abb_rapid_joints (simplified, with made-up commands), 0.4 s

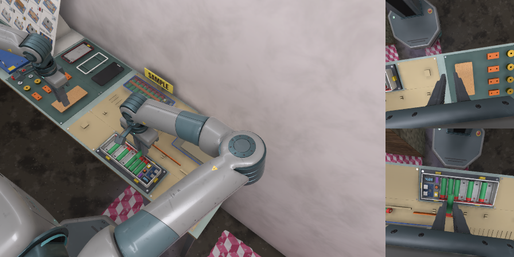R joints 100 20 -106 119 -88 75 -80, 474 -33 69, 0 -1 -100, 4 100 0, 17. L joints 111 67 -116 134 -89 80 -115, 432 338 90, 0 0 -100, 1 100 0, 22. Torso joints 683. Base. Camera 174 -385 949, 47 25 -84, 60 -80 9
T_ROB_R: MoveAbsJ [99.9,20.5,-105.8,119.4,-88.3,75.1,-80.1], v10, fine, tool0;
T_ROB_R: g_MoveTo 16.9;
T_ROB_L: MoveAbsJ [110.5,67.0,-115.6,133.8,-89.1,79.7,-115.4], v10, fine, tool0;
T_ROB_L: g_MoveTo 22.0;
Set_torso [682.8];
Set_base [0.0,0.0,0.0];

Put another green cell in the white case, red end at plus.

T_ROB_R: MoveAbsJ [98.1,14.2,-105.6,122.0,-90.5,74.1,-72.8], v150, fine, tool0;
T_ROB_R: g_MoveTo 9.0;
T_ROB_L: MoveAbsJ [110.5,66.9,-115.6,133.8,-89.2,79.7,-115.3], v10, fine, tool0;
Set_base [0.0,-0.1,0.0];
